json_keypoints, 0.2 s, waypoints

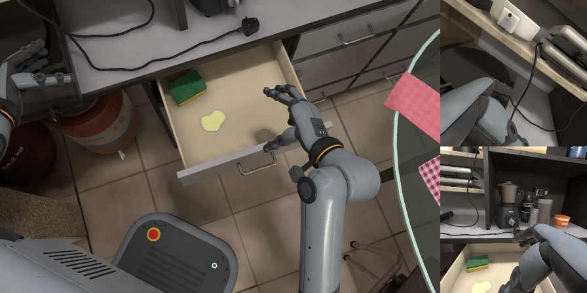R 500 -88 228, -3 62 -78, 90 35 25, 96, tips 17 -13 122, 29 106 123, 6 107 125, -13 40 67. L 400 357 279, 83 -38 -40, -31 -92 24, 96, tips 17 13 122, 29 -106 124, 6 -107 125, -18 -107 121. Camera 239 -101 947, 22 11 -97, 44 -90 -1
{"right": {"points": [503.3, -162.4, 322.1, 447.6, -108.2, 213.8, 552.6, -67.8, 242.2], "thumb": [16.8, -13.0, 121.8], "index": [29.1, 106.0, 123.5], "middle": [5.6, 107.0, 124.6], "ring": [-13.1, 39.8, 67.0]}, "left": {"points": [299.5, 403.1, 327.0, 381.8, 304.0, 292.7, 417.4, 410.9, 265.4], "thumb": [16.8, 12.6, 122.0], "index": [29.1, -105.9, 123.5], "middle": [5.6, -106.9, 124.6], "ring": [-18.0, -107.0, 121.0]}}

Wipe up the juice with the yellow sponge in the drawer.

{"right": {"points": [498.4, -45.3, 295.8, 440.6, -26.0, 177.3, 534.6, 38.4, 198.7], "thumb": [16.8, -12.7, 121.9], "ring": [-12.9, 39.9, 67.1]}, "left": {"points": [299.6, 403.2, 327.2, 381.8, 304.1, 293.0, 417.6, 411.0, 265.7]}}
